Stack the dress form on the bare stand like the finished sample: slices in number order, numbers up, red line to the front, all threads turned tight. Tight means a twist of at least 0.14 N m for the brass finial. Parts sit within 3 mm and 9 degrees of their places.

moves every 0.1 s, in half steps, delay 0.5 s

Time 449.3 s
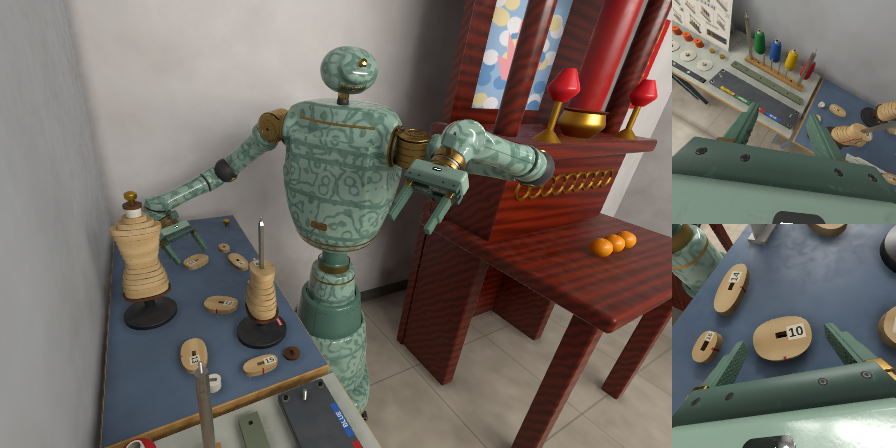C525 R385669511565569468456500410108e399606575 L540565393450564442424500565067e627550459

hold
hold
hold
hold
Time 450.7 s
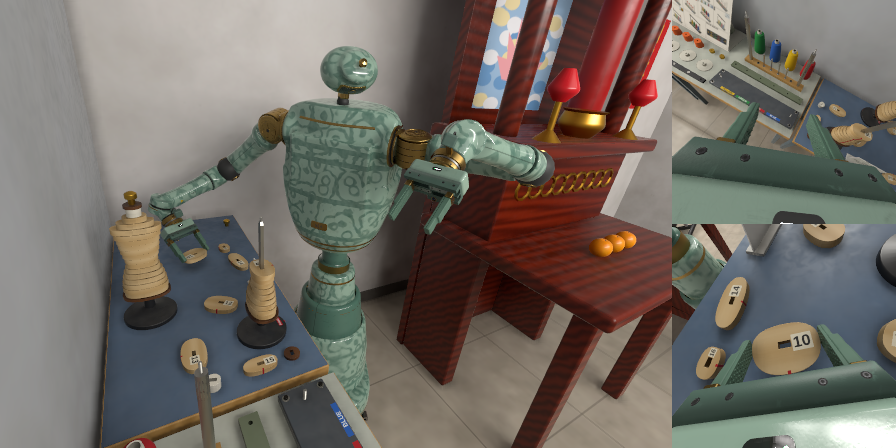C525 R389660508561570463449500414089e399601582 L539565393450564442424500565067e627550459

R540440417500538500500
R540440415500540500500e496516472
R540440415498540500500e497522460
R540442417498538500500e494524446
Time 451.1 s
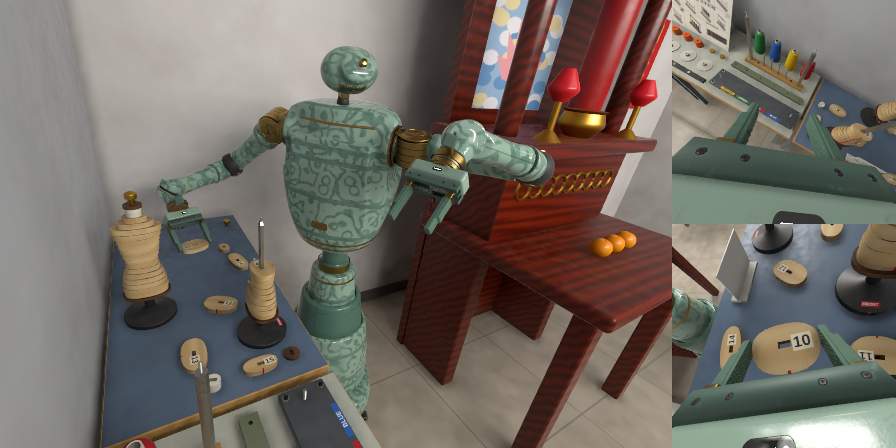C525 R395644493549570448427500432089e401601586 L540565393450564442424500565067e627549459

R538442417498538500500e494526428
R538442417500538500500e496530413
R538442417500540500500e502530395
R538440417498540500500e511530380
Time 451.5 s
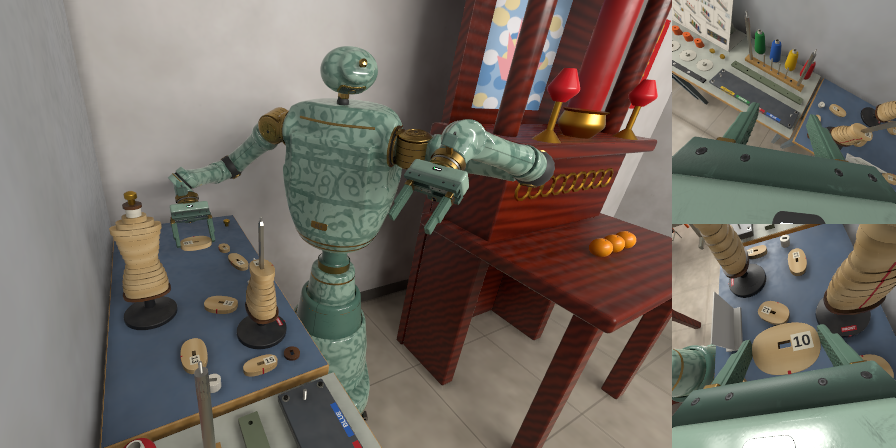C525 R404631475532570436410500456089e399603580 L540565393450565442424500565067e627550459

R537438420498540500500e521524370
R536438424500538500500e530512364
R536438426500538500500e539502360
R538438425500538500500e551492359
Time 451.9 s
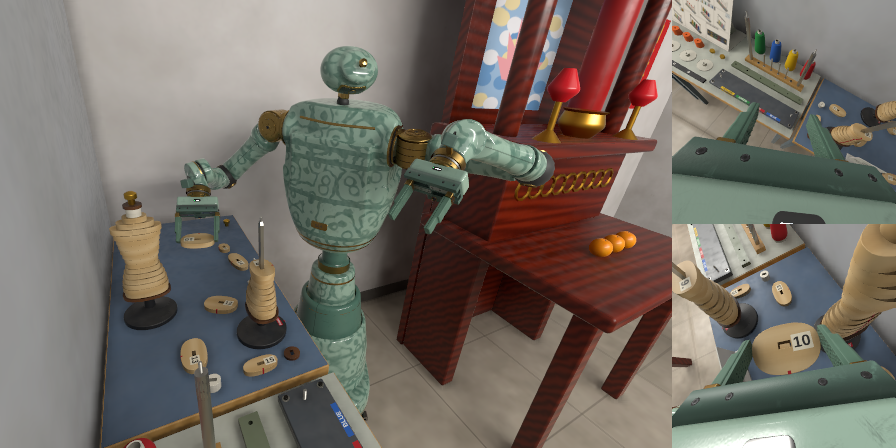C525 R412619457512570430401500483089e398609562 L539565393450564442424500565067e627549459

R537438428500538500500e563482364
R537434428498540500500e577474369
R535436430498540500500
R537436430500538500500
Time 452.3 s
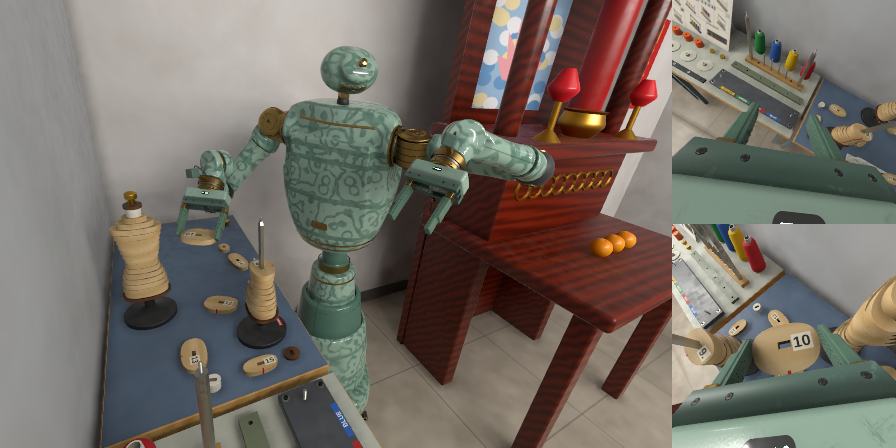C525 R420606440491570429401500512089e405612532 L539565393450565442424500565067e627549459

R536436432500538500500
R536438434498538500500
R531450448499530502500
R522462462500522500500
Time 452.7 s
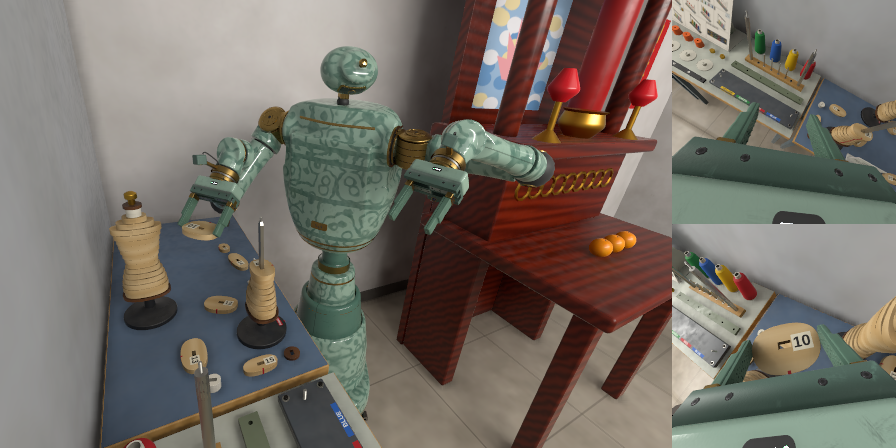C525 R427592424471570434409500541089e420607504 L540565393450565442424500565067e627550459

R510480481500512500500
hold
R498504500
hold
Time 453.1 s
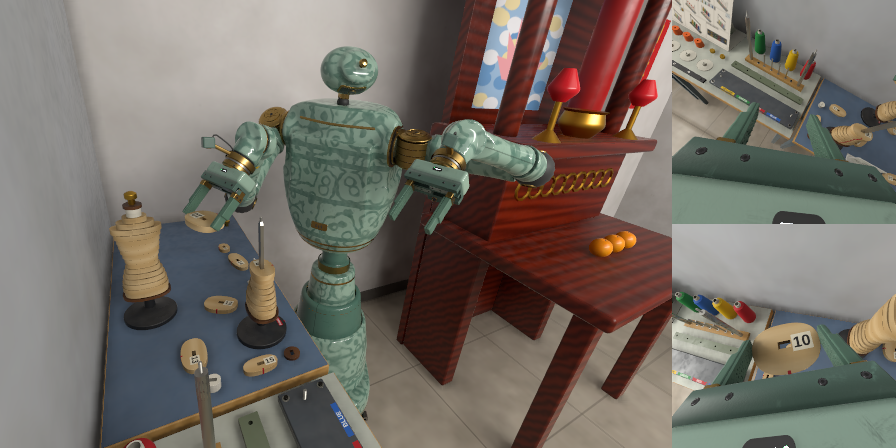C525 R435580410454569445423499563089e438593485 L540565393450565442424500565067e627550459

hold
B499503498
B496507493
B492513488
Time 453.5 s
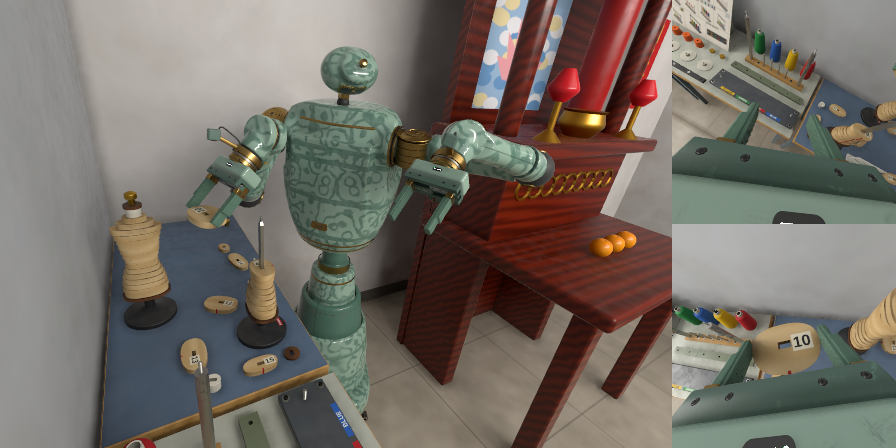C525 R436577407451569447426499567089e441590483 L539565393450564442424500565067e627550459

B489518484
B486523481
B484527477
B483530474
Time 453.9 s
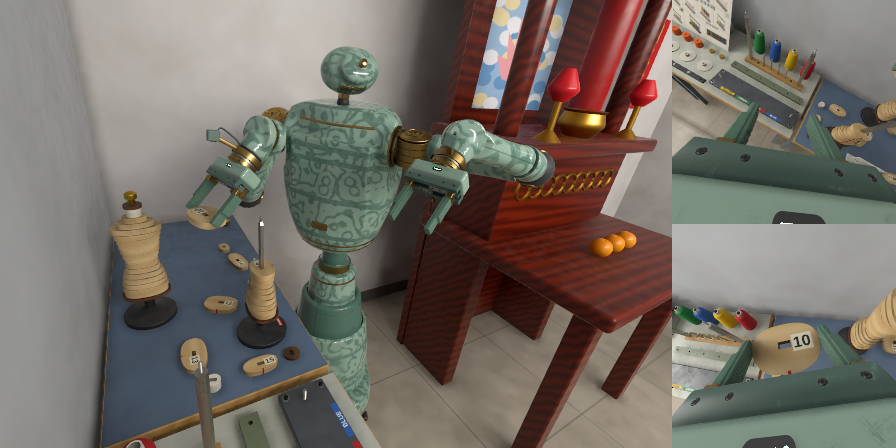C525 R436577408451570448427499568089e442590484 L539565392450565443425500566067e628550458

B481533472
B480535470
B479536469
B479536469
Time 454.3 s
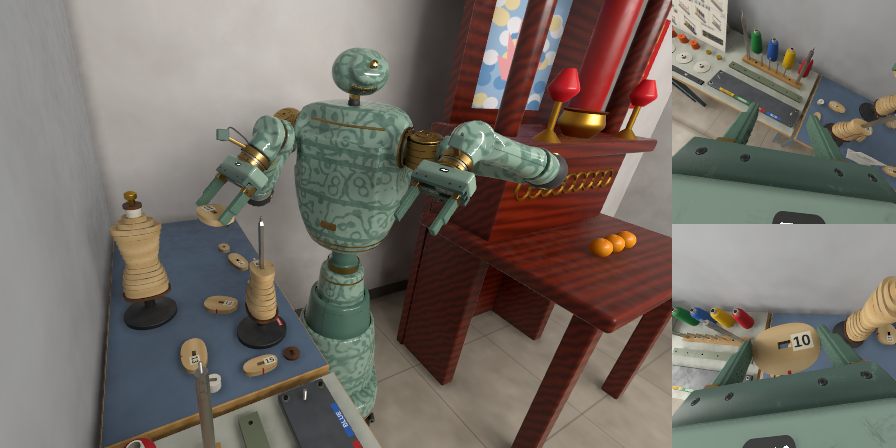C525 R441577413448569450431499572089e450590488 L543565392446564446429500570067e635550452

B480535470
B481533472
B482530474
B484527476
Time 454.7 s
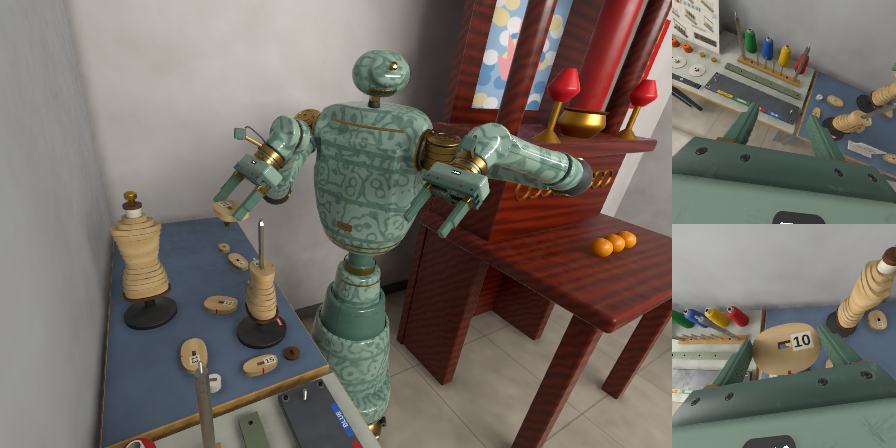C525 R447577421444569455437499578089e463590495 L547565390442564451435500576067e644550442

B487523480
B489518484
B492513489
B495508494
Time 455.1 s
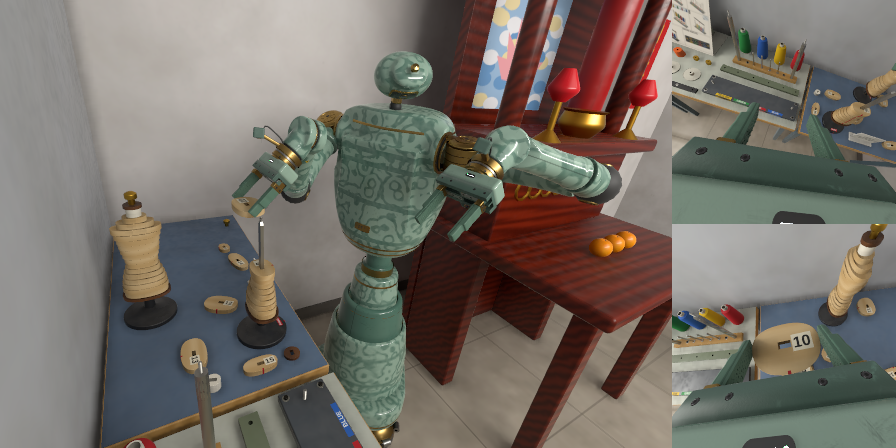C525 R454577427440569460444499583089e477590500 L551566389438564456442500581067e652550432

hold
hold
hold
hold
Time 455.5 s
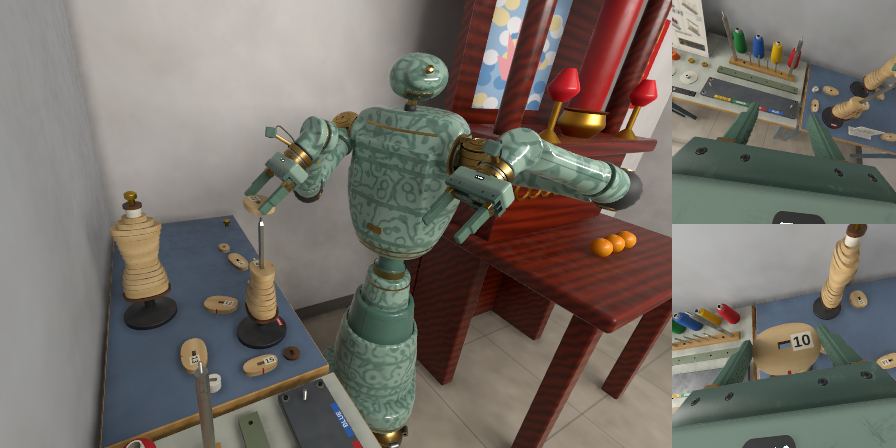C525 R459577431438569463448499586089e484590502 L553566388435564459446500584067e656550426

hold
hold
hold
hold
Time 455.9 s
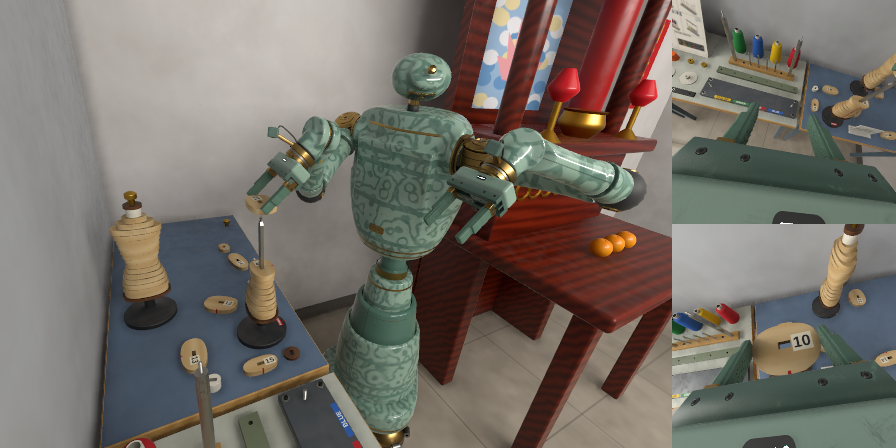C525 R459577431438570464449499586089e485590503 L553565388435565459446500584067e657550425

R502514501498502500500
R502530501498504500500
R500536500498504500500
R498534500
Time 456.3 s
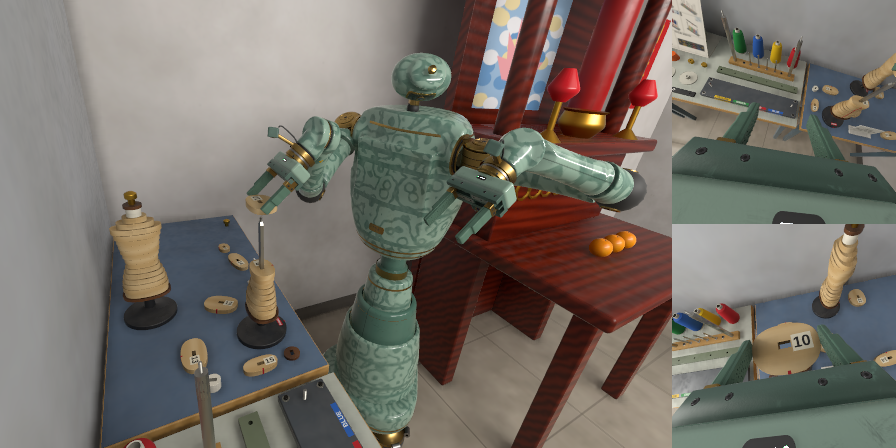C525 R459577431438569463449499586089e485590503 L554565388435564459446500584067e657550425

R500534502
R500534502
R500546500e486516520
R500562500e481520525
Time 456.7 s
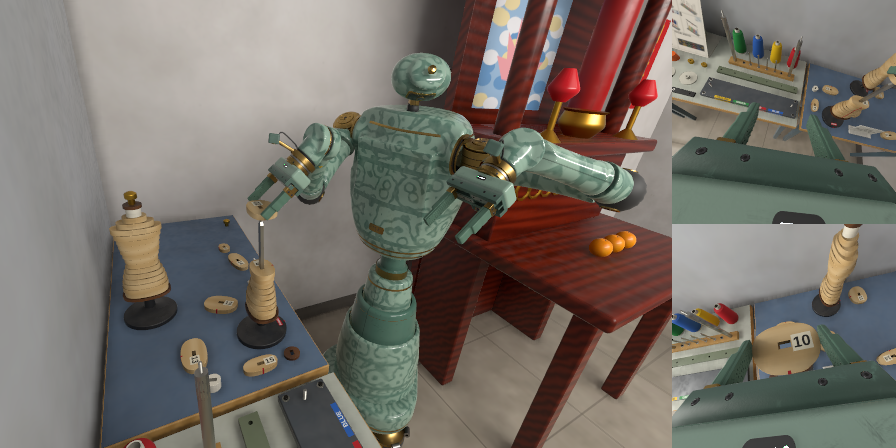C525 R459582431437569464451500587089e485592505 L554565388435564459446500584067e657550425

R498580500e479524532
R498594500e481526535
R498594500e483524535
R496582501500500498500e488520527
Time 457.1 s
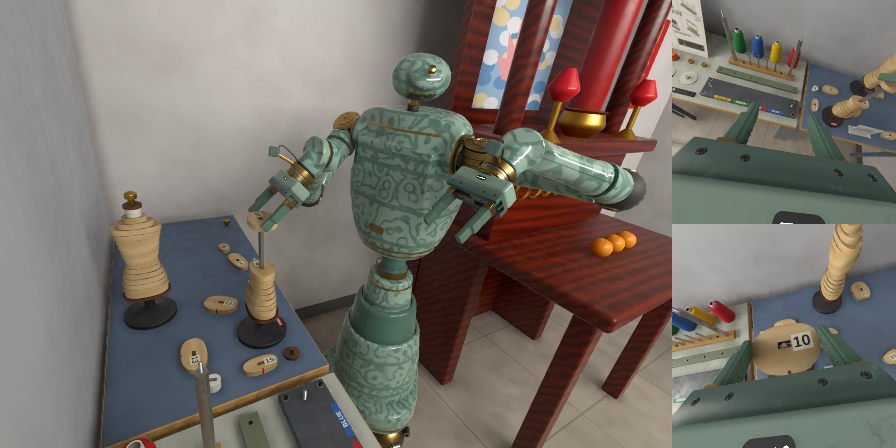C525 R459591431437569464451500587089e483596508 L554565388435564459446500584067e657550425

R496558501e492512518
R498536500500500500517
R498518500
hold
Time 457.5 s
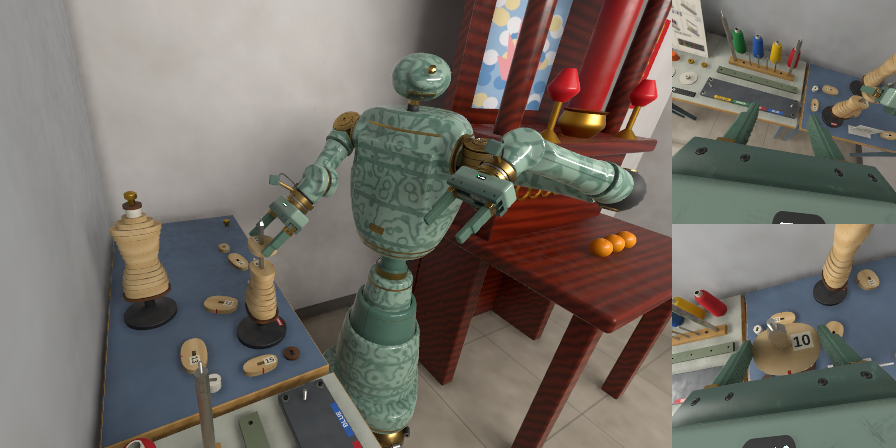C525 R460610431437569464451500587089e479602515 L554565388435564459446500584067e657550425

hold
hold
hold
hold
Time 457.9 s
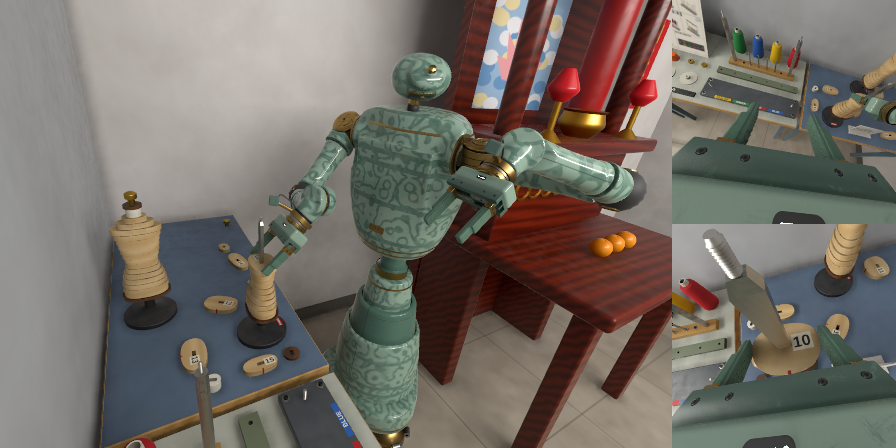C525 R459619431437569464451500587106e478603518 L554565388435564459446500584067e657550425

R521480512
R543460527
R557446540
R551442552
R512458569500500500500e528532522
R466480582502500500484e491532549
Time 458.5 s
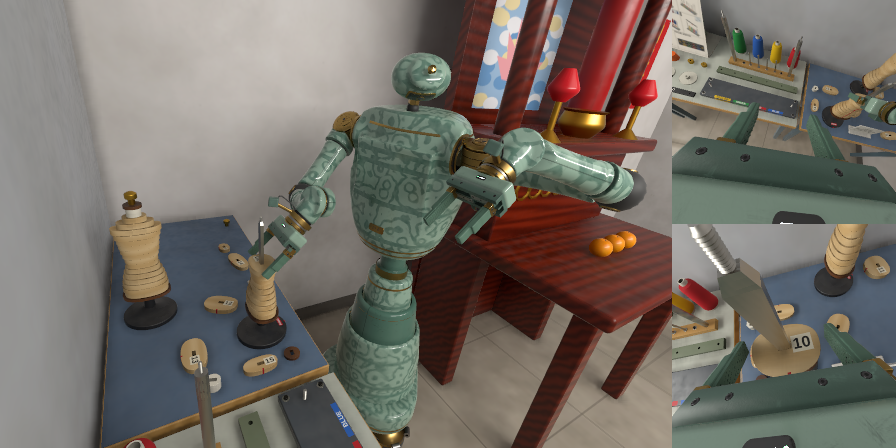C525 R461617432437569464451500587106e479604518 L553566387435565459446500584067e657550425

R435500585e466528565
R426514581500500500500e450522577
R425522575e440514586
R426526571502500501500
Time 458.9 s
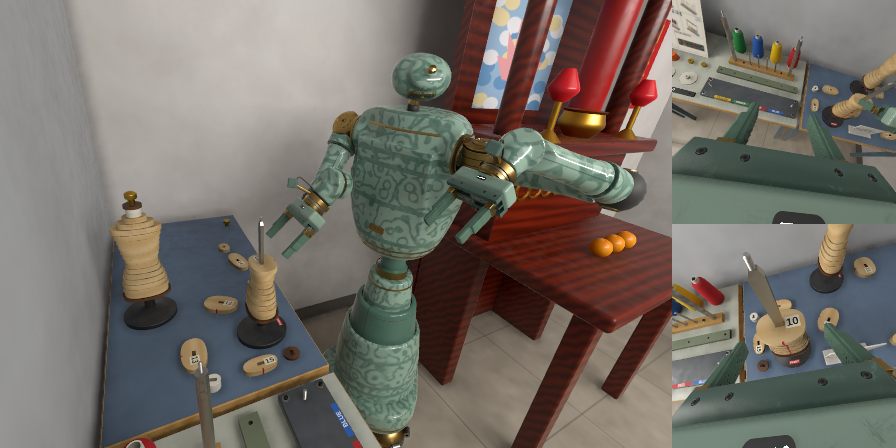C525 R469606443438569463450501587106e488611520 L554566387435564459446500584067e657550425

R424532571
R426536571500498500500
R426540571e442478612
R429544568e450470610
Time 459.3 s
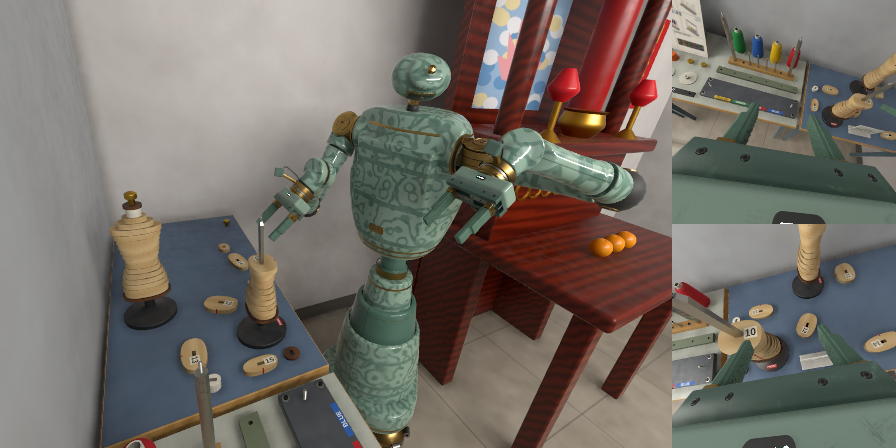C525 R455609460438569463449501586090e478616536 L554565388435564459446500584067e657550425

R431548565
R435550564
R437554566500498500500
R439558565
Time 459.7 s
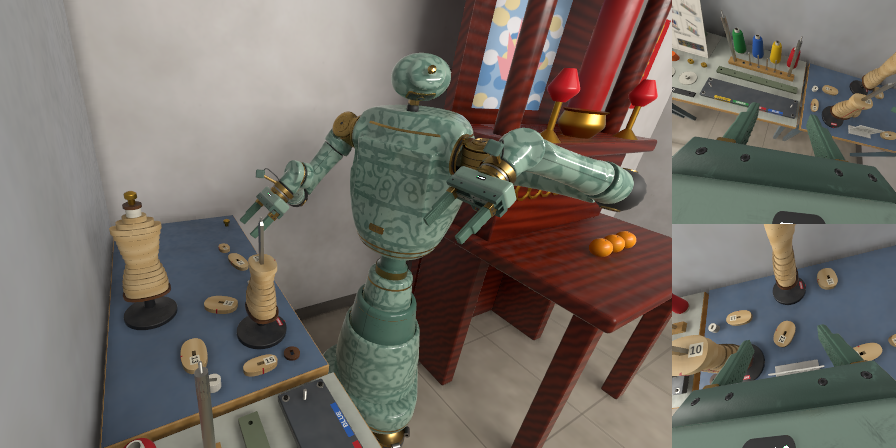C525 R439617475438569462448500586090e466613559 L554565388435564459446500584067e657550425

R441562565
R445564562500498500500
R446566560
R447570562
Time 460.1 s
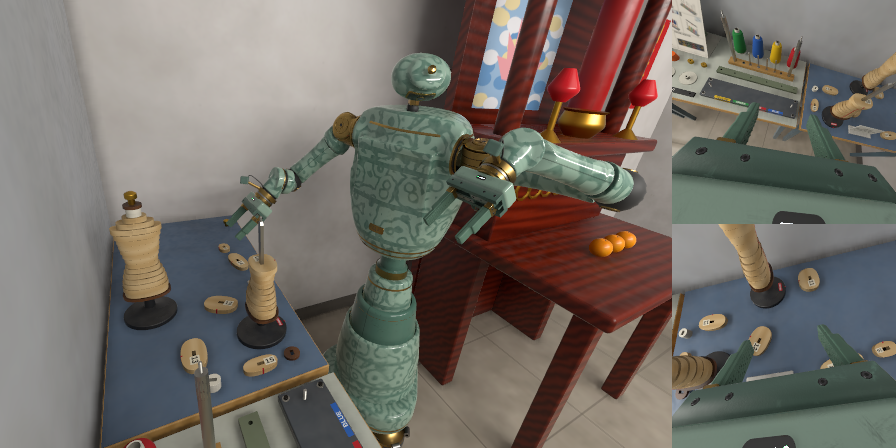C525 R425628489438569462448500585090e460606581 L554565388435564459446500584067e657550425

R450570559
R453568556500498498500e499482523
R461558546e497486515
R473542535
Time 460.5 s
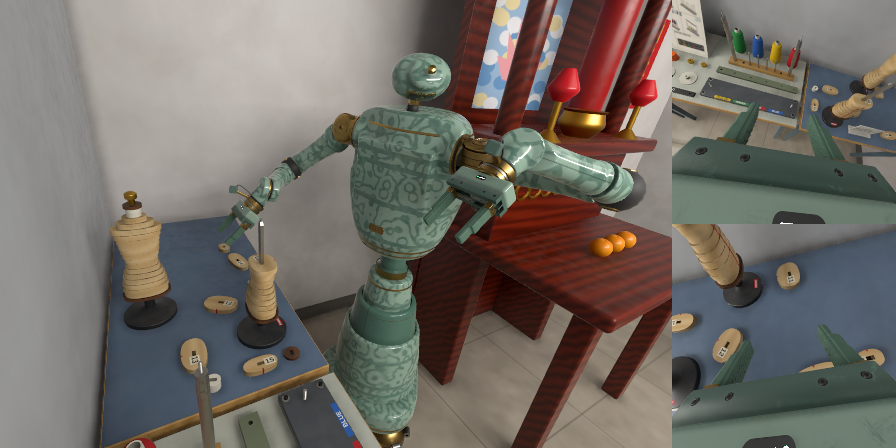C525 R412642503439569462447500585090e460599595 L554565388435564459446500584067e657550425

R486524520
hold
hold
hold
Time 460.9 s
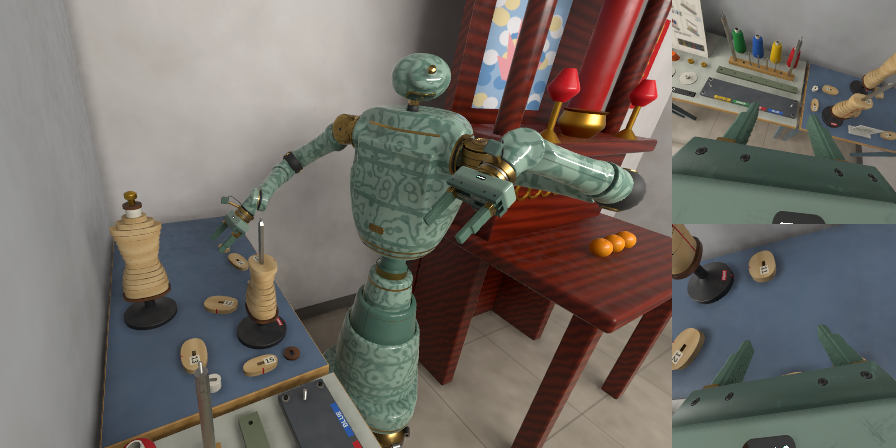C525 R402656515440570461446501584090e460596600 L554565388435564459446500584067e657550425

hold
hold
hold
hold
hold
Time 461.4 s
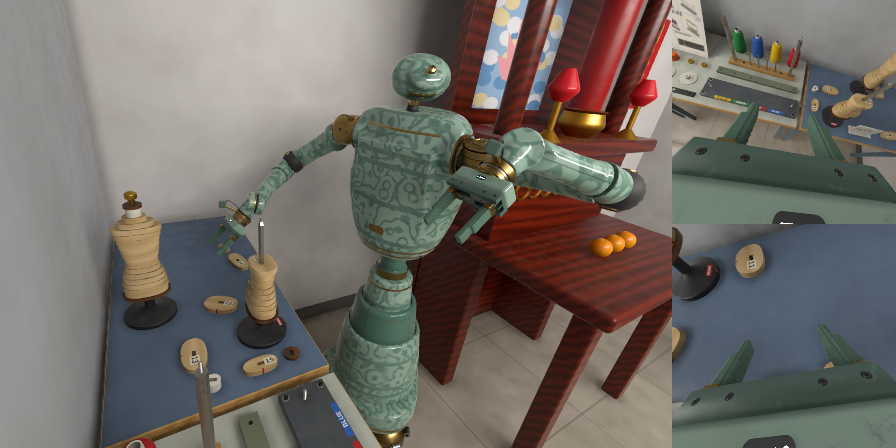C525 R400659517440570461446501584090e460596601 L554565388435564459446500584067e657550425

B504501500
B509501500
R499500496 B513501500
B516501499
B520501499
B524502500
B527502500
B529502499
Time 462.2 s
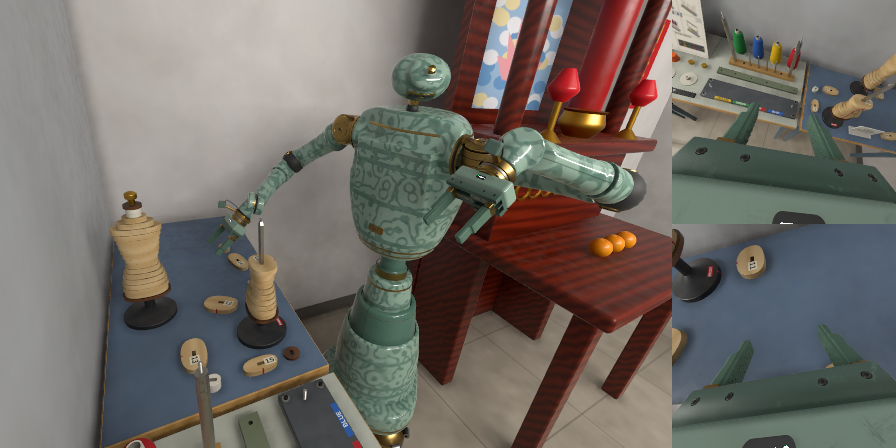C525 R399659515440569461446501584090e458596598 L552565386435564459446500584067e655550423

B531502499
B532502500
B532502500
B532502499
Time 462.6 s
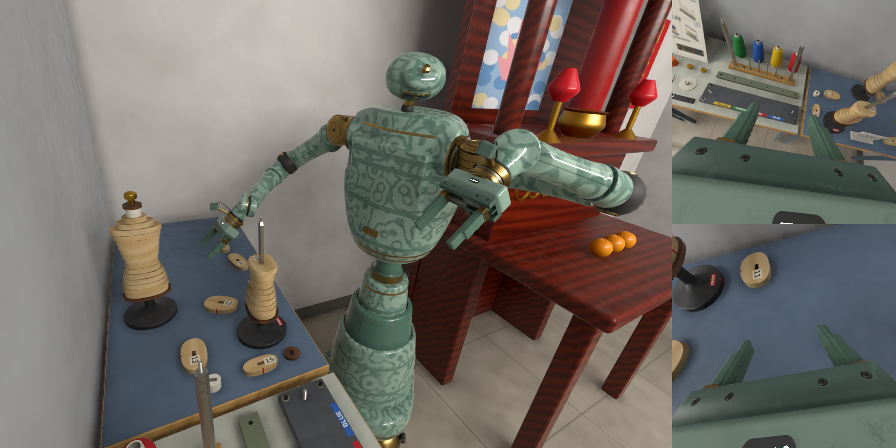C525 R393659508440569461446501584090e452596590 L546565379435564459446500584067e648550415

B532502499
B531502500
B529502500
B526502499
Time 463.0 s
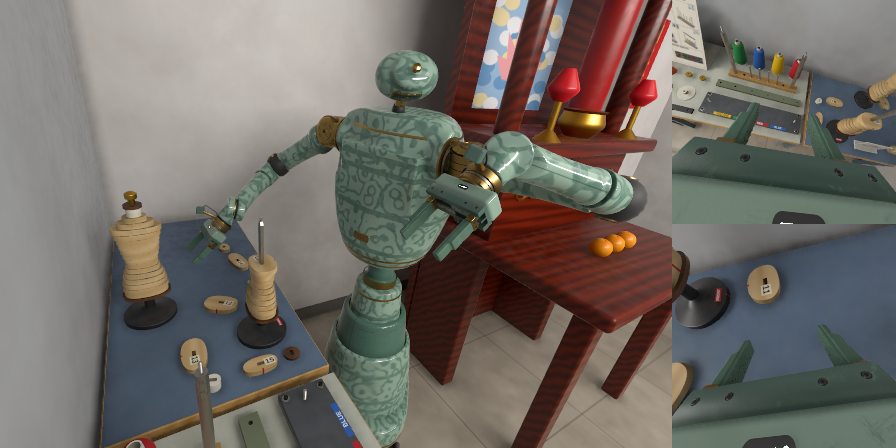C525 R385659498440570461446501584090e444596580 L537565368435564459447500585067e639550404

B524502499
B520502500
B516501500
B512501500
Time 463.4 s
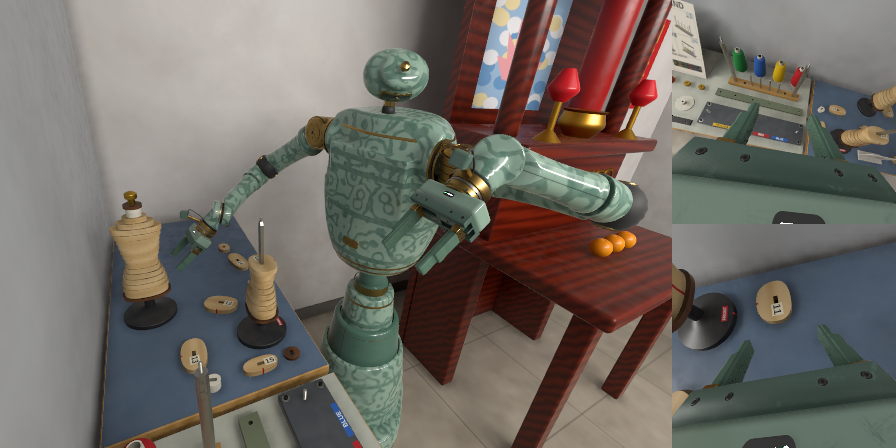C525 R376659487440570461446501584090e435596570 L528565357435565459447500585067e631550394

B508501500
hold
hold
hold
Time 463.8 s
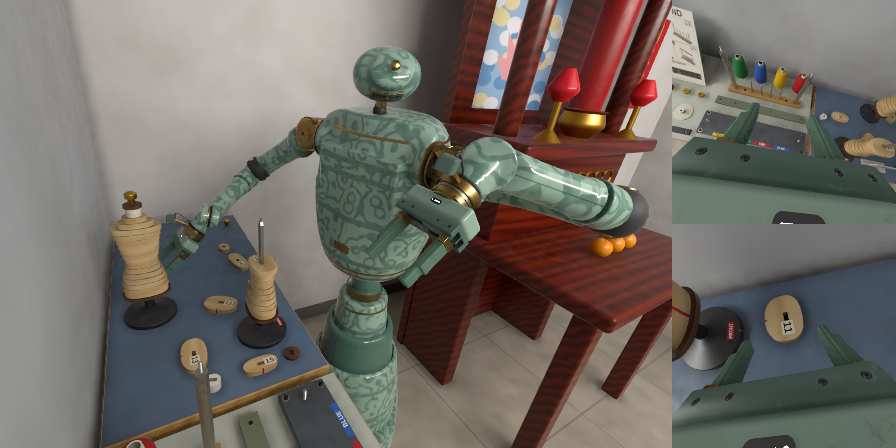C525 R370660480440570461447501584090e430596563 L522566350435565460447500585067e625550386

hold
hold
R482518494
R466534487
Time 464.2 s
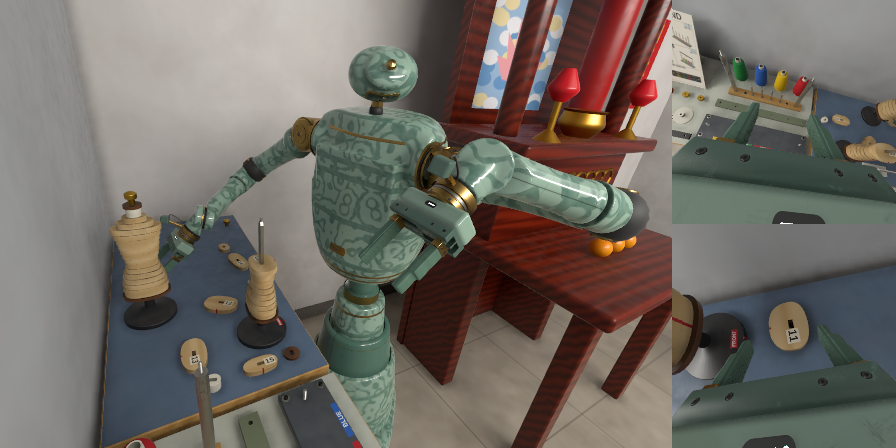C525 R368659478440570461447501585090e429596561 L520566347435565460447500585067e624550385

R459542481500498500500
R461542480
R470534484
R481520488
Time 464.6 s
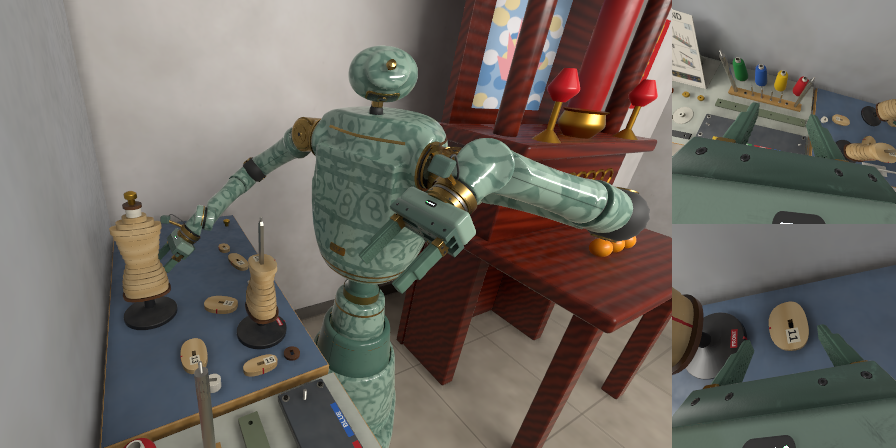C525 R368660478440570461447501584090e429597560 L521565348435564460447500585067e624550385

R490508494
R498502499
hold
R500500500500500502477
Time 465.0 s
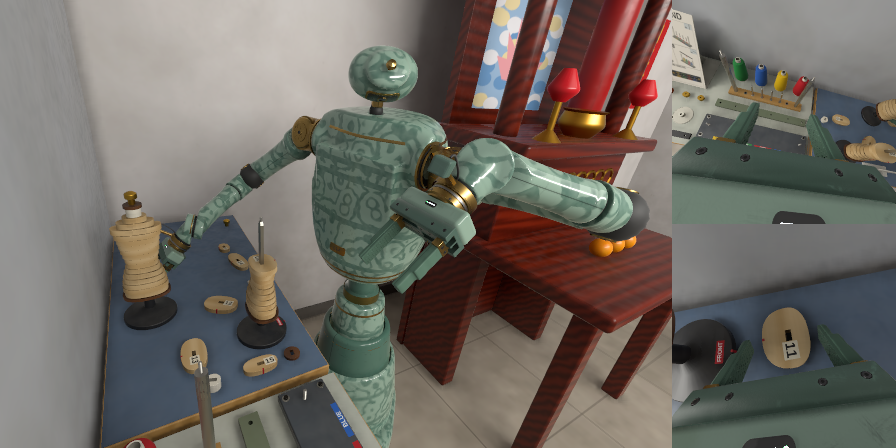C525 R359669474440570461446500584090e428602551 L521565348435565459447500585067e624550385

hold
R500498500500500500500
hold
hold
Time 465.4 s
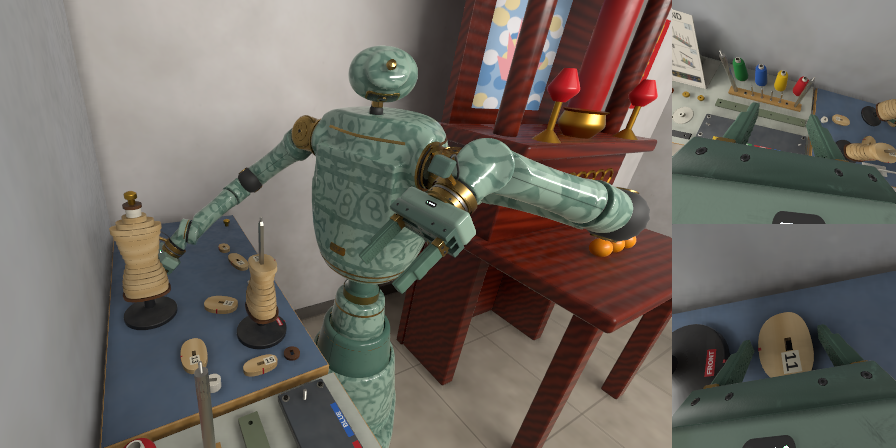C525 R357671473440570461446500584090e428603549 L521565348435564460447500585067e624550385

R500498502500500500496
R500492502
R502468501500498500500
R504440501500494500500
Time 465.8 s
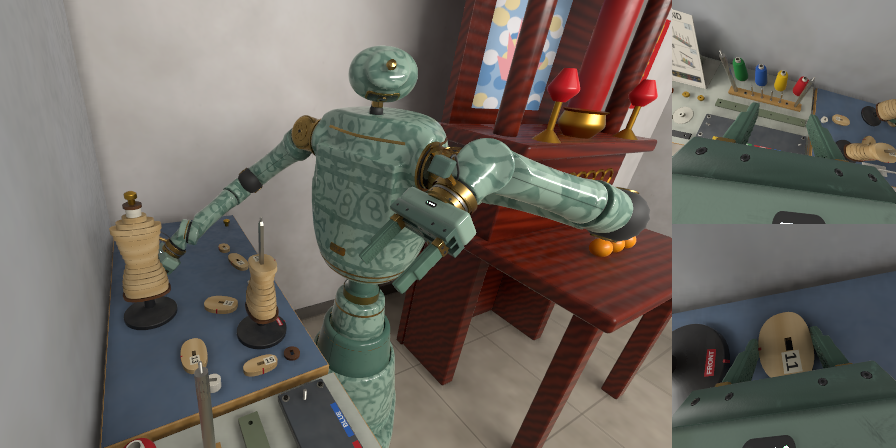C525 R357671473440569461446500584070e428603549 L521565348435564460447500585067e624550385

R518418500500482500500
R535408502502470500500
R552408502501464498500
R561414498501462498500
R567416495504462499500
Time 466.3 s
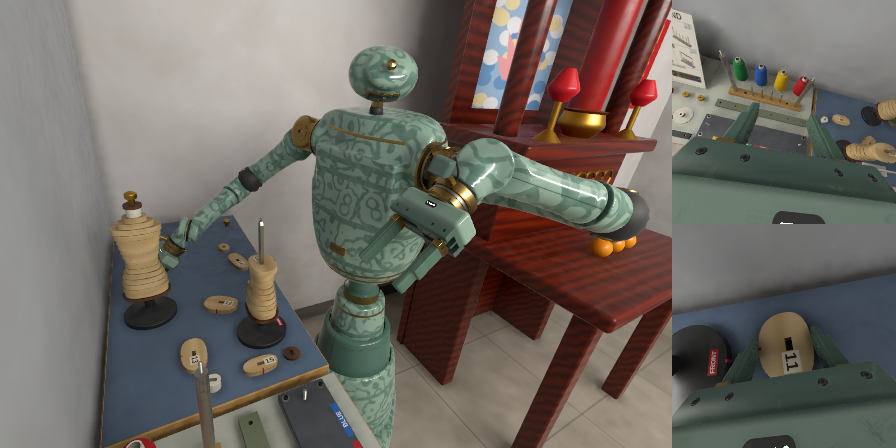C525 R358666473440569460445500583070e426599552 L521565348435564460447500585067e624550385

R568416492504464499500
R571416488503464497500
R574416483503464497500
R575418477503466497500
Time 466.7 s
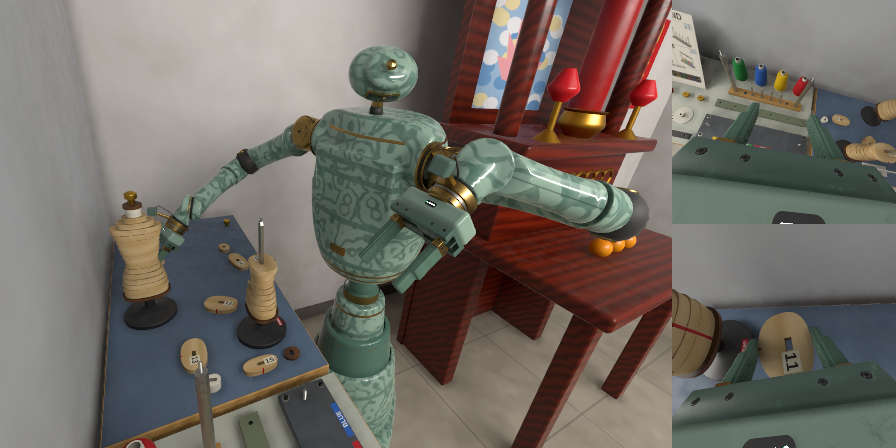C525 R366647473450570449428499570070e421581564 L521565348435564460447500585067e624550385

R574420473504468499500
R575422468504468499500
R574424464504470499500
R575426460501470498500
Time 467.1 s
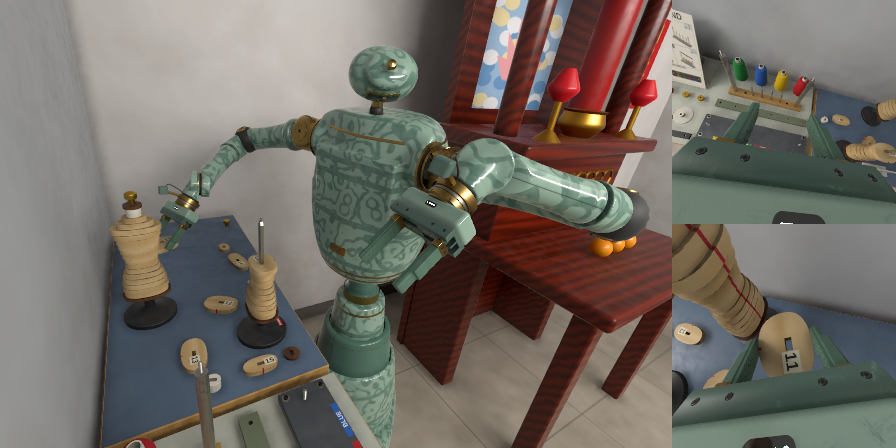C525 R381629471465572440413498549070e420565570 L521565348435564459447500585067e624550385

R576428458501470498500
R578430455502470500500
R579436453502472500500
R583438450500472498500
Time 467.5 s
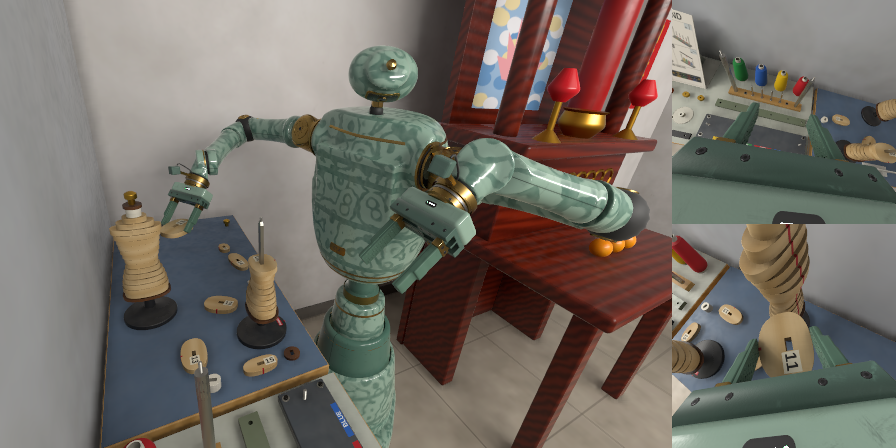C525 R397612465480574436404497527070e419560570 L521565348435564459447500585067e624550385

R583444450498470499500
R587448449498470499500
R589454451498470499500
R594458454495468497500
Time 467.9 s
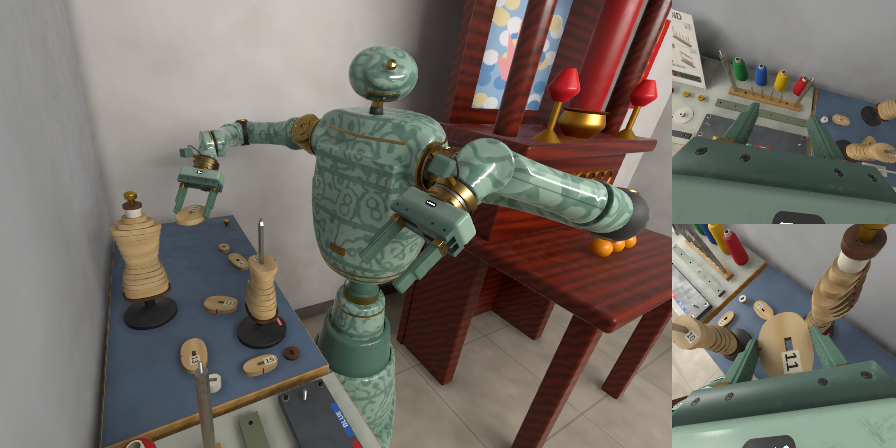C525 R413597456494575434400497506070e415567562 L521565348435564459447500585067e624550385

R596462455495466495500
R599468457493466496500
R597474459493468496500
R581480469495472495500
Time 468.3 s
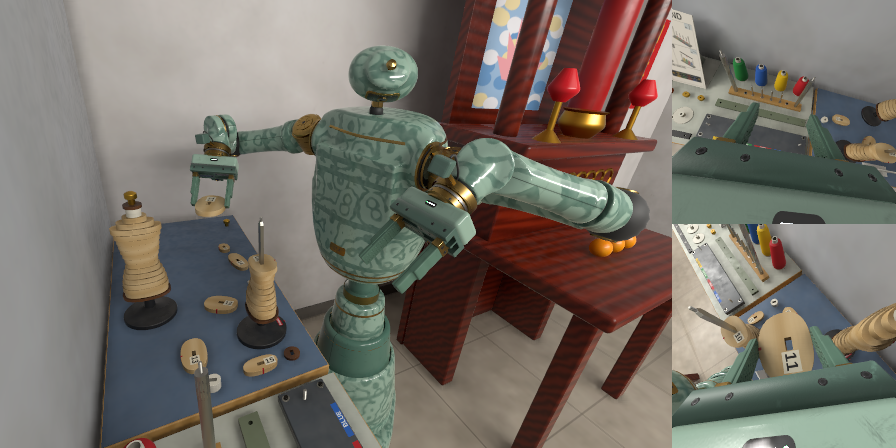C525 R431586445509575434401498485070e409572544 L521565348435565459447500585067e624550385

R559486478495480495500
R533492490497490497500
R510496498498496499500
hold
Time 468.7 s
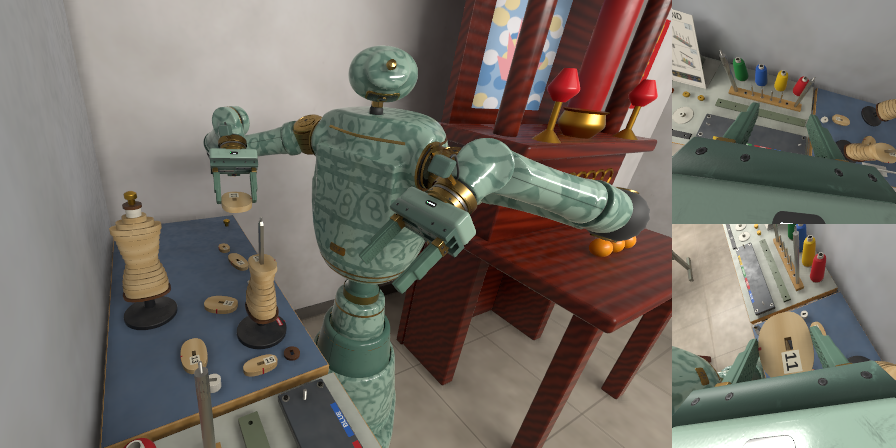C525 R452578435527572436408499461070e407574524 L521565348435565459447500585067e624550385

hold
hold
hold
hold
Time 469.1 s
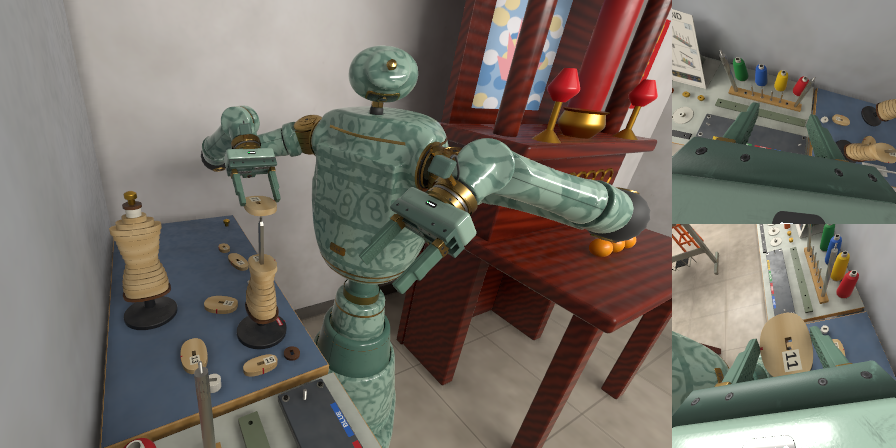C525 R463576431536570438414500450070e408575517 L521565348435564460447500585067e624550385

hold
R505514505502500501500
R510528506502498501500
R507532504
R503532503
R500530502
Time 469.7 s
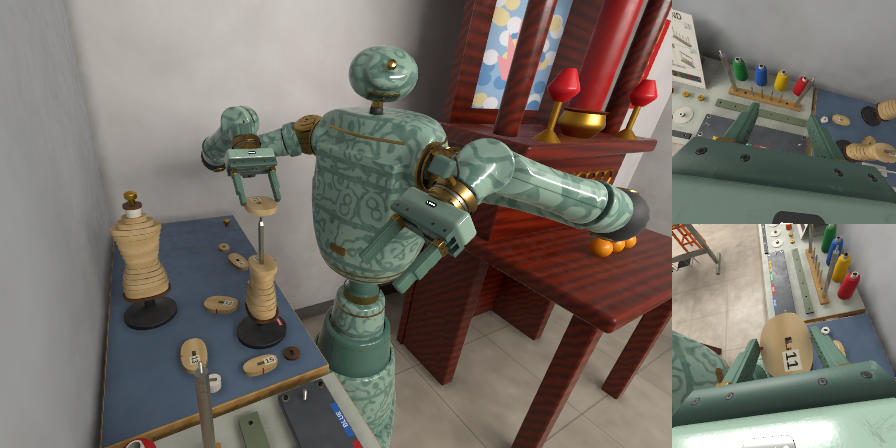C525 R462576431537569438414500449070e408575517 L521565348435564460447500585067e624550385

R500532502
R500540502
R500552500
R500570500e522550524
